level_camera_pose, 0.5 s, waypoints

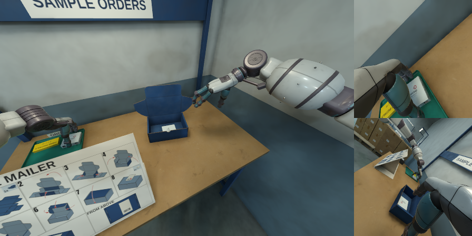R 160 335 509, -25 96 16, -96 -21 -21, 119, tips 21 -14 152, 30 124 155, 6 131 154. L -615 525 458, -13 99 -6, 38 0 -92, 101, tips 21 3 153, 30 -118 155, 6 -119 155. Base. Head 3 40. Camera 568, 0 64 77, 100 0 0
R540584377475596516404479479119t500500500i500500500m500500500 L346631365487599494538500408101t500500500i500500500m500500500 B500500500 E500500

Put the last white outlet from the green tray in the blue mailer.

R540584377475596516404479480119i500505498 L346636364487599495538500408101
